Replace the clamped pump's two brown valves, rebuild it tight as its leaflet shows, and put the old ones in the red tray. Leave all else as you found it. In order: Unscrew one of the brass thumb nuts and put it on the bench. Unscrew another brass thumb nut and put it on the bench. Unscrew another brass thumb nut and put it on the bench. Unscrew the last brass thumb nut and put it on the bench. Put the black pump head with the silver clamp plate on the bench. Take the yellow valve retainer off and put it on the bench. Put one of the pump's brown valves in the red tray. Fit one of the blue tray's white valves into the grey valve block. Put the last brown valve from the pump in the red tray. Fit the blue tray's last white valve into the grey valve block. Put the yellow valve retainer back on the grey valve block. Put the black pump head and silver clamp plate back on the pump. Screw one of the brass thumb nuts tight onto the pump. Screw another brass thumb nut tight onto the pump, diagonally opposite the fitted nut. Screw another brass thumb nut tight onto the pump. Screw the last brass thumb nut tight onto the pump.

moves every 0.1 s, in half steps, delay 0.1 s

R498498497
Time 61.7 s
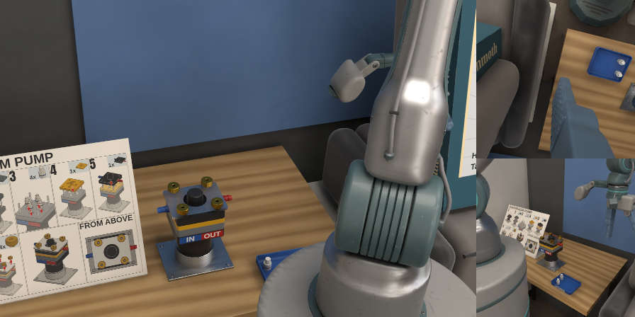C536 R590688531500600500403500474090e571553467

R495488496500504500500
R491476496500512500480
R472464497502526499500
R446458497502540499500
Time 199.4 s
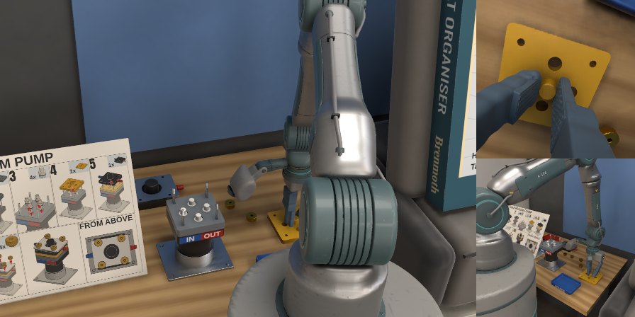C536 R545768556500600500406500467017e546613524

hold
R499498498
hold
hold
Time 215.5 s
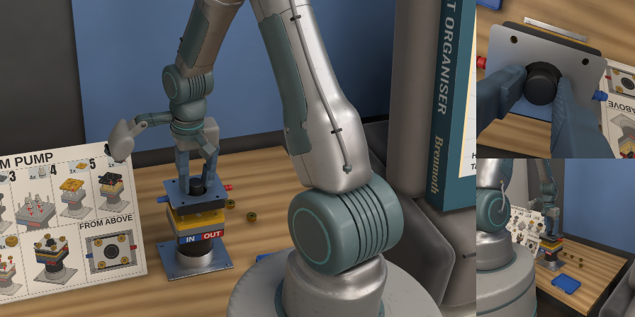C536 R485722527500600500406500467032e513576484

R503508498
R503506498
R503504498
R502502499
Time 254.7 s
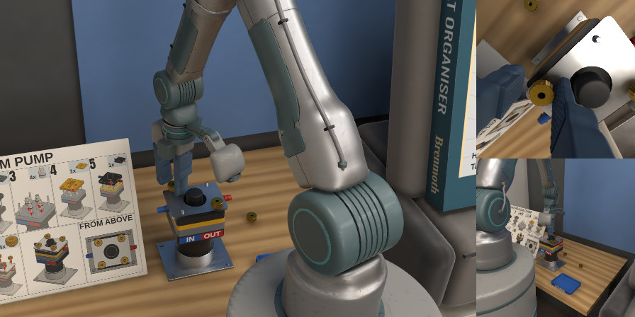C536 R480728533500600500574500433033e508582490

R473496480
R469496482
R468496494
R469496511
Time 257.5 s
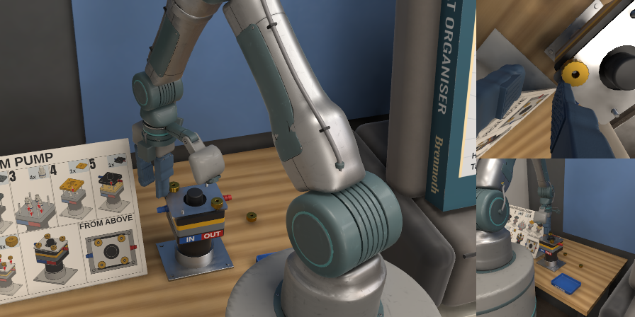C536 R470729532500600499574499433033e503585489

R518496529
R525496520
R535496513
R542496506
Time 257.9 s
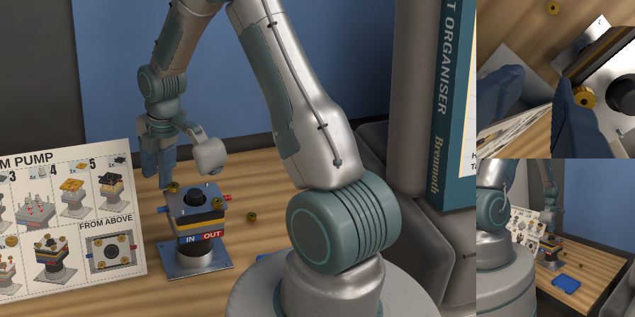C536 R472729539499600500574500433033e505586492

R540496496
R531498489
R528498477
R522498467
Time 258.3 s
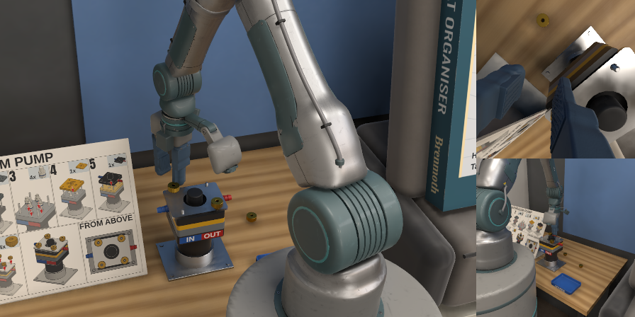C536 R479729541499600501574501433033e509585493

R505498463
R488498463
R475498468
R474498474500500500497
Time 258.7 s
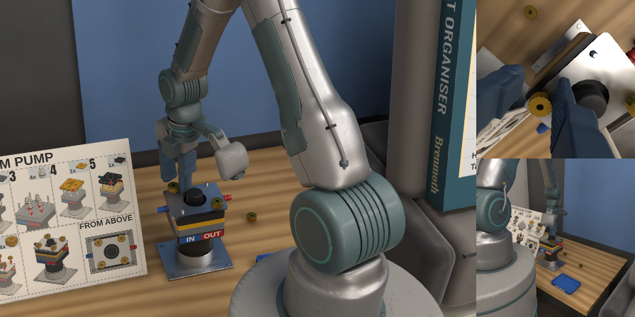C536 R481729534500600500574500433033e509583491

R490498488
R506498501
R510498505
R507498500500500500481
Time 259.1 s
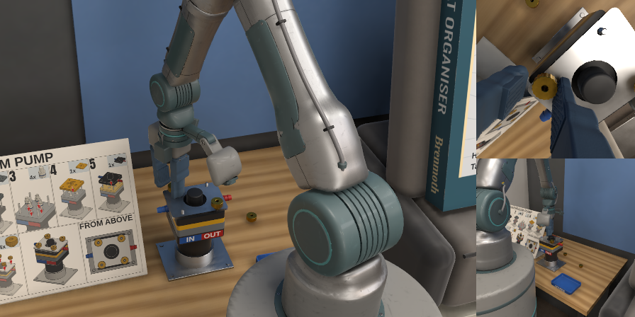C536 R479729531500600500574500433030e507583489

R502498499
hold
hold
R500496496501530502500
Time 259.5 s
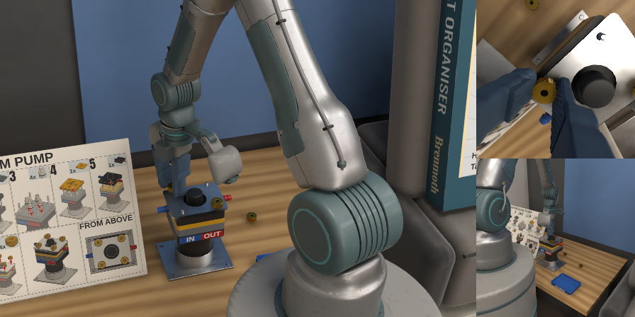C536 R479729532501600500574499433022e507583490

R497496495501562502500
R494496494501586502500
R492496495501598502500
R491496496501604502500
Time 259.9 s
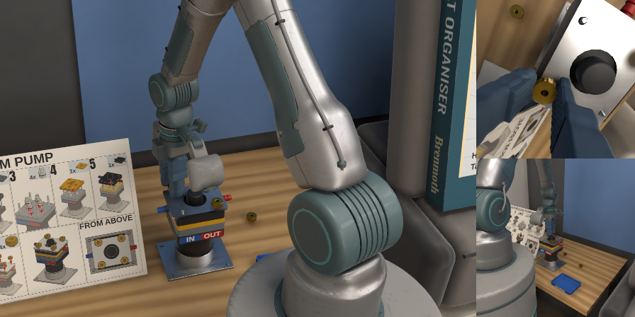C536 R478729531501600500543500409022e507583489

R492496498502606503500
R491496501502606503500
R492496503502606503500
R493496504501606502500
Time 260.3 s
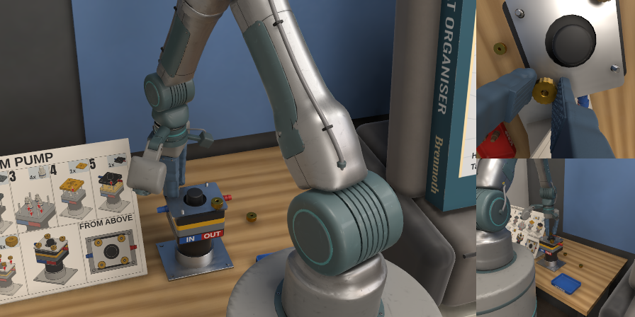C536 R476729531501600500466500406022e506583489

R494496506501602502500
R505498497500464500500
hold
hold
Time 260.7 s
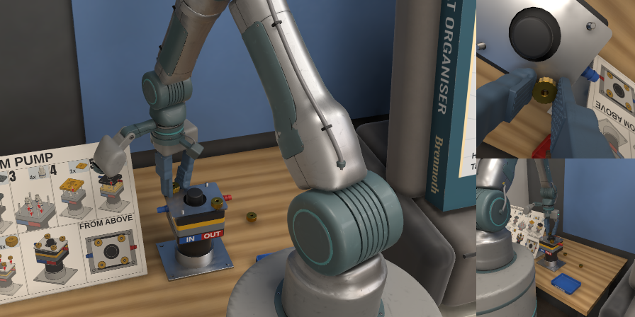C536 R475729532500600499429499430022e505584490

hold
hold
R502496499502522499500
R500496500502546499500
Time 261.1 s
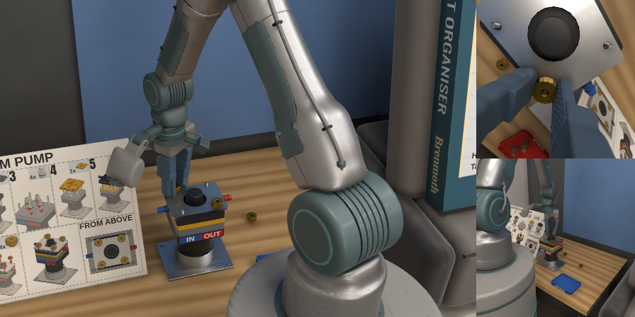C536 R475729532500600499445500416022e506584489

R498496501503566501500
R498496504503574501500
R498496504503570501500
R499496503503558501510
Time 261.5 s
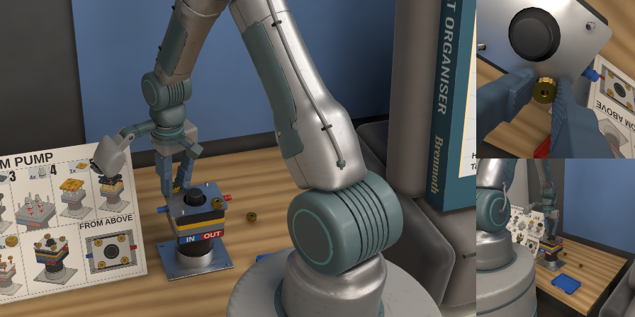C536 R474729532501600500416500446022e505584490

R501496502503536501509
R502496499502516499500
hold
hold
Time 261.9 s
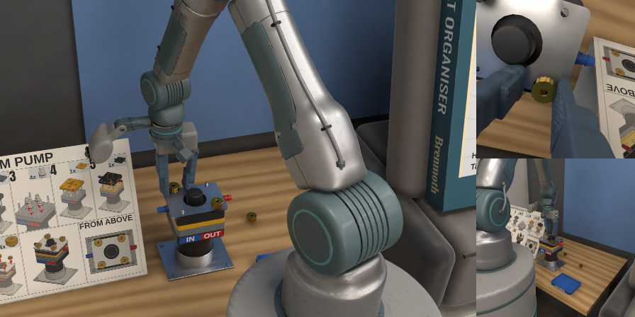C536 R474729533501600500404501470031e505584490

hold
R501494497
R501484497
R502470499500504500500
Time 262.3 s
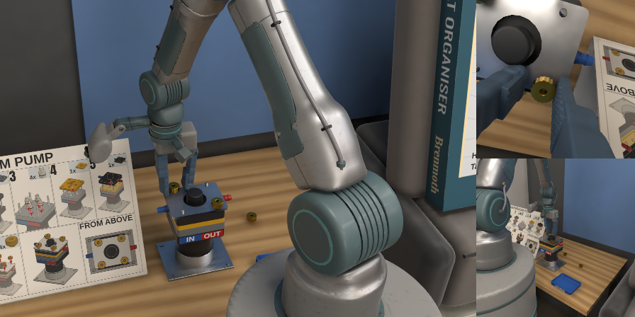C536 R474728533501600500404501471031e505584489

R502458499500514500500
R503452505501524502500
R508458528500534500500
R514470555500542500500
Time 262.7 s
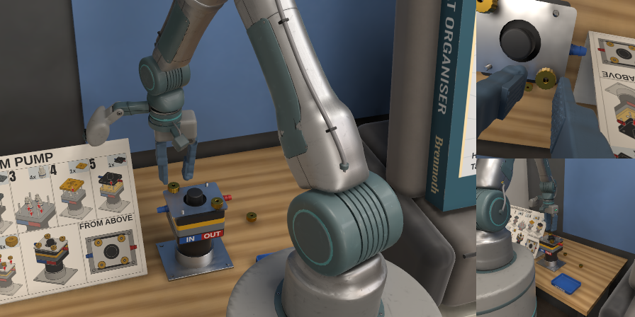C536 R474720534500600501401501483031e508580486

R517484582500552500500
R519498597500560500500
R520524594501566502500
R519554578503570501500
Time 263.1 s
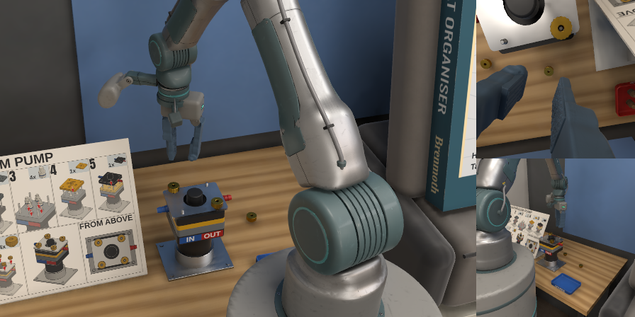C536 R477718552501600499403501524031e510584493

R514582555503572501500
R507600536503574501500
R504612521503570501500
R504612509503564501500
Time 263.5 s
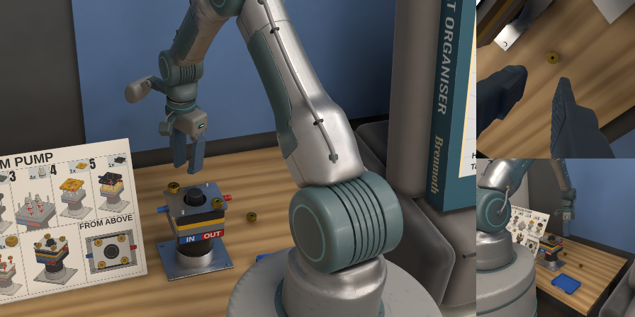C536 R479737564500600499429501571031e509598506

R503602501503554501500
R501586497503544501500
R501562497503532501500
R502538499503520501500
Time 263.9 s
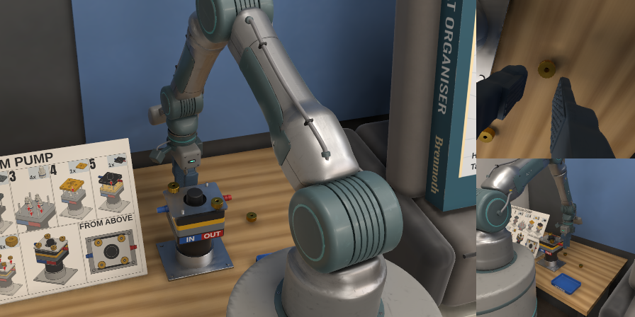C536 R479758564500600499461501592031e505613514

R503516498502510499500
hold
hold
hold
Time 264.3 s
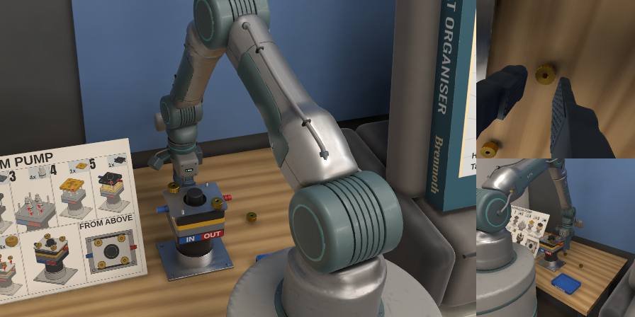C536 R480761564501600500467500594031e504617516

hold
R499510498501500502500
R499524498
R499534498
R499534498
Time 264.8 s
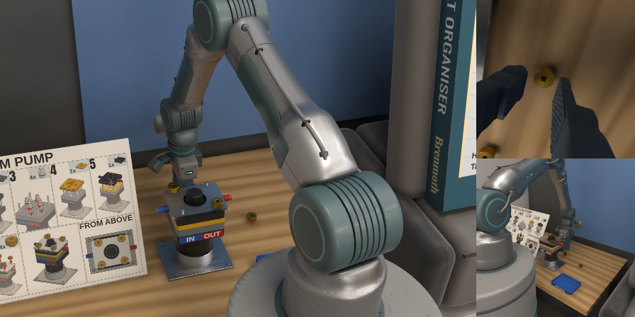C536 R479764564500600500467500594031e504619516

R501530497
R502524496501500502488
R502512496
R504502495
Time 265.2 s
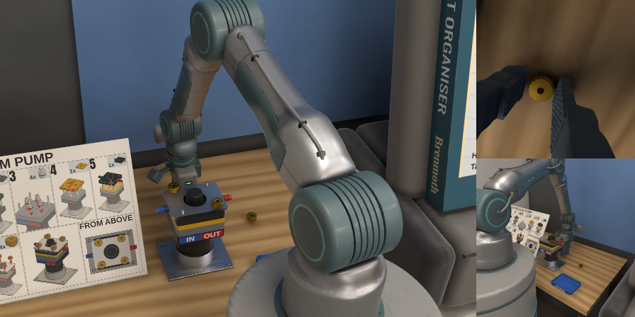C536 R479771564500600500467500594031e503625518

hold
hold
hold
R501496497500500500496
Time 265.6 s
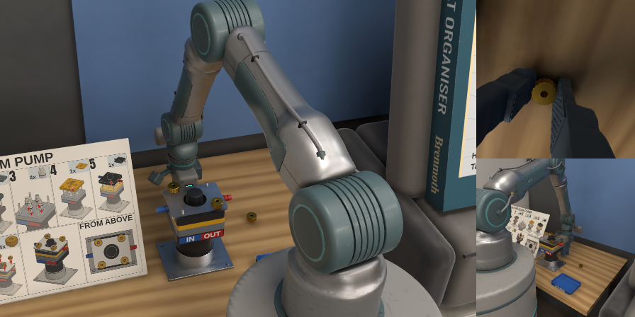C536 R479772564500600501467499594022e503625518

hold
hold
hold
R503482498500498500500
R503464498500494500500
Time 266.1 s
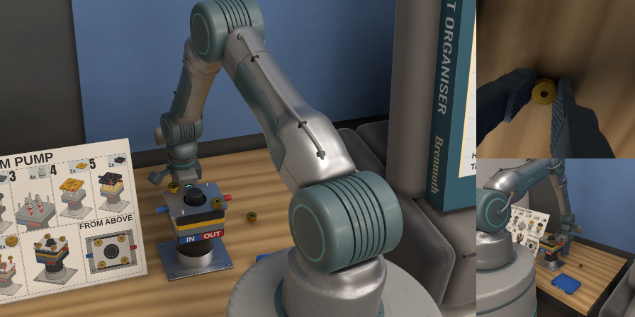C536 R479772564500600500467500594022e502625518

R503440498500484500500
R502420499500472500500
R502396499497460499500
R502380496497452499500
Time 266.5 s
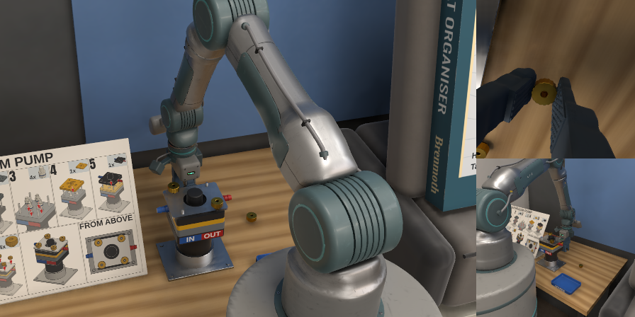C536 R479760564500600501456499590022e504616515

R504372491500448500500
R503374482500444500500
R504382457497438499500
R502398432497434499500
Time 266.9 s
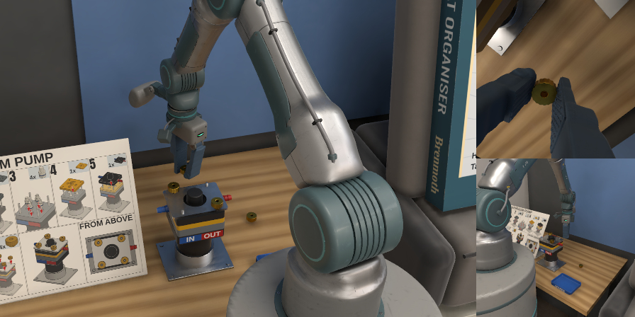C536 R479735562499600501426499567022e509597505

R502428404499436498500
R504458384499438498500
R503482375497442499500
R502496377497448499500
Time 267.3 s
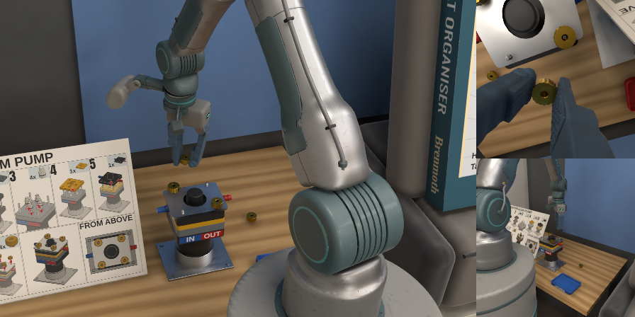C536 R480719544500600502403499525022e512580489

R503504394497458499500
R503508415497466499500
R503514448497474499500
R501522476497482499500
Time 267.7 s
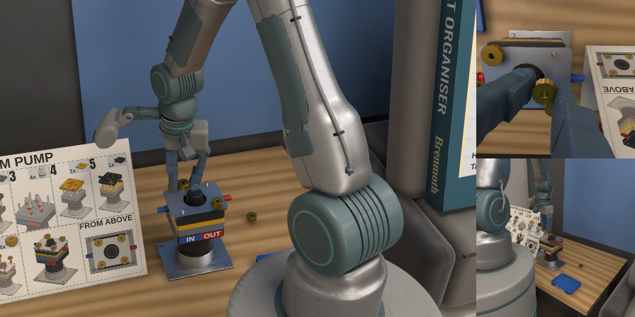C536 R480719521500600501400500492022e511574479

R502526492
R502524496
R503512498501500502500
R503502498
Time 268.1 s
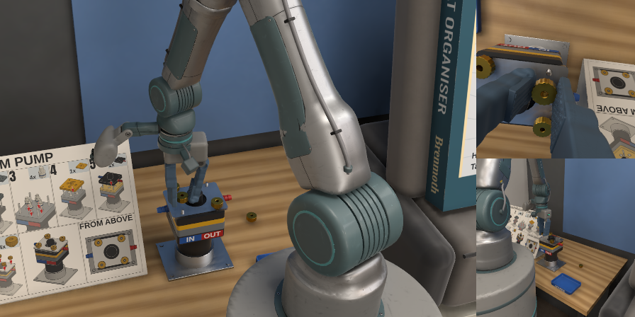C536 R480724519500600500401500484022e509576481

hold
hold
hold
R503498493
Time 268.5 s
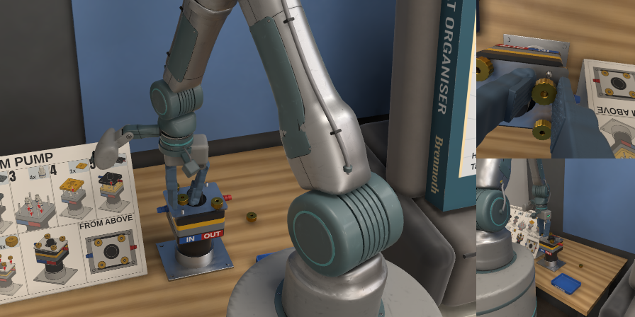C536 R480725518500600500401500484022e509576481

R502500489
R503500486
R504498488
R504500491
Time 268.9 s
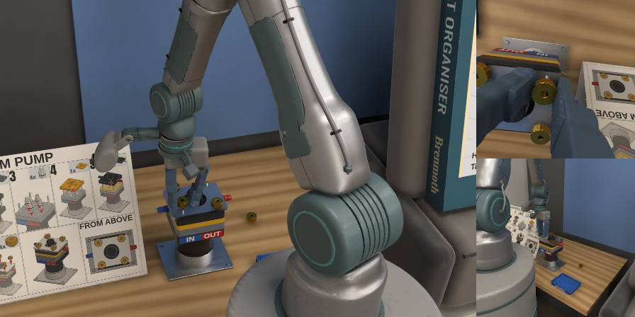C536 R480725516500600500401500484022e508576481

R503504493
R502508496
R503510498
R502510499
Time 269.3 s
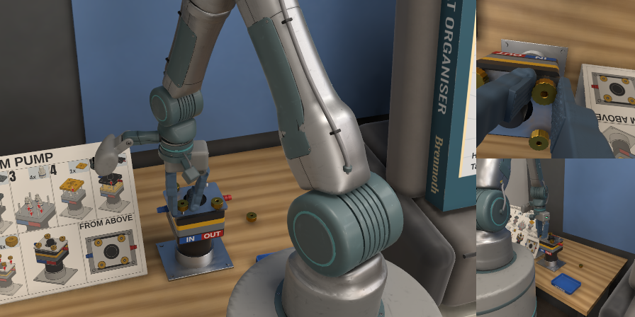C536 R480727516500600500401500484022e508577481

R503508498
R503506498
R503498498
hold
hold
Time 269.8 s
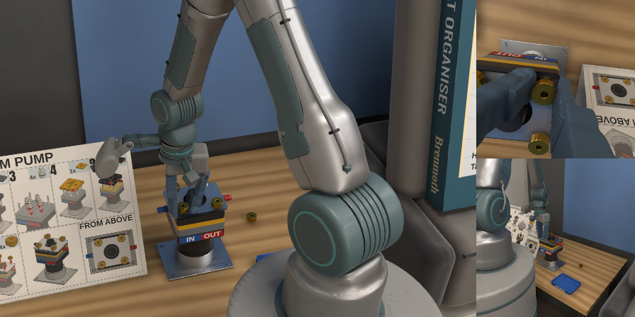C536 R480728516499600500401499484022e507578482

hold
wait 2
R503498501499532498500
R502498503499566498500
R502498506500588500500
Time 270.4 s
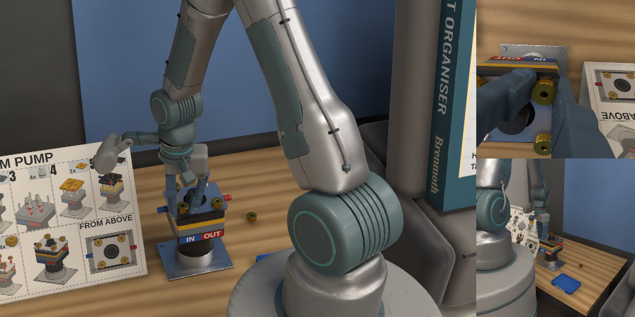C536 R480728516500600500400500500022e507578482

R504498507503600501500
R507498507502608499500
R509498506500608500500
R510498505502608499500
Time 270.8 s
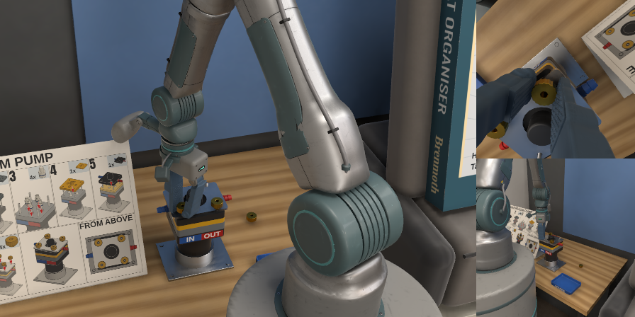C536 R481728518500600499427500568022e507578483

R512498504502608499500
R513498501502608499500
R512498500500606500500
R511498498500594500500
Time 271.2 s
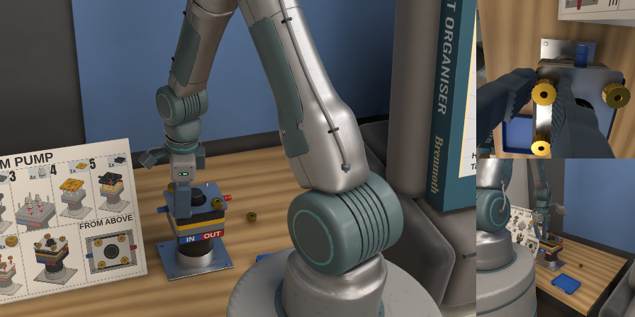C536 R482728519500600500498500600022e508578484

R511498498502578499511
R509498499501546497500
R509496499
R506496498500500500500
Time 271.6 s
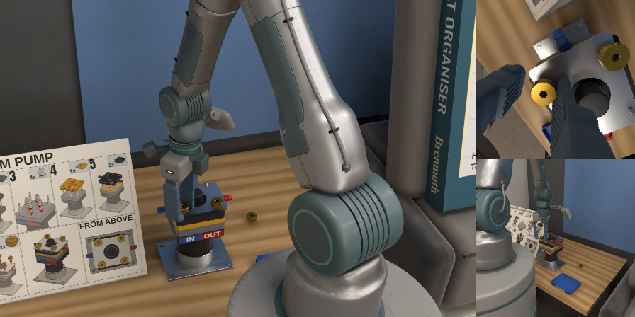C536 R484728519500600500544500590033e509578484

R507496496
R513498487
R522498479
R523498473
